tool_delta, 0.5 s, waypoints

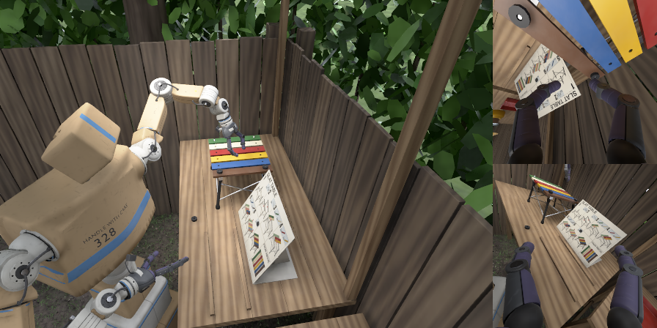R -250 859 627, 54 22 81, 81 -39 -44, 126, tips 0 -74 146, 0 74 147. L -24 818 1205, 40 91 -14, 53 -10 85, 45, tips 0 31 146, 0 -31 146. Base. Camera 1151, 1 60 80, 100 -1 0

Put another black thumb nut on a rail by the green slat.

R500500500 L481599472480478436501t500500500i500500500 B500500500
